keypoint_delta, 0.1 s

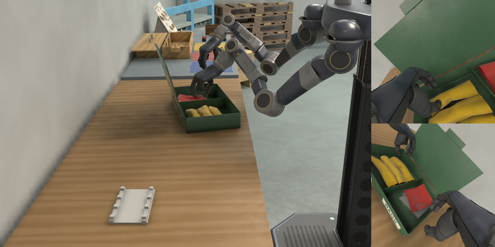R 96 539 2020, -5 100 -4, -82 -7 -57, 39, tips 15 20 124, 23 74 125, 6 74 125, -10 40 66, -21 39 59. L 44 579 1712, -16 99 3, 95 14 29, 32, tips 15 -24 124, 24 -70 125, 7 -70 125, -10 -41 66, -22 -39 60. Base. Camera 1542, -1 38 92, 100 4 0

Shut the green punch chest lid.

R499499499496499496504499501t500500500l500500500 L501499498505501500496500498t500500500i500500500m500500500r500500500l500500499 B500500500
